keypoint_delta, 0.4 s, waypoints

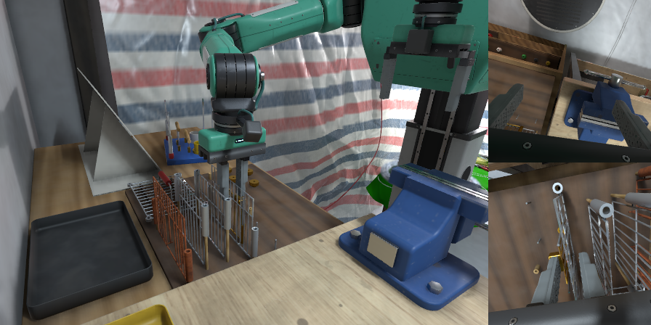R -16 276 518, 0 100 0, -86 0 -51, 24. L 313 105 567, 0 100 0, 59 0 -81, 110. Base. Camera 387, 1 39 92, 100 -2 0

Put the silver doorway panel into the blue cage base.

R500499500479500488520500512 L500500500 B500500500
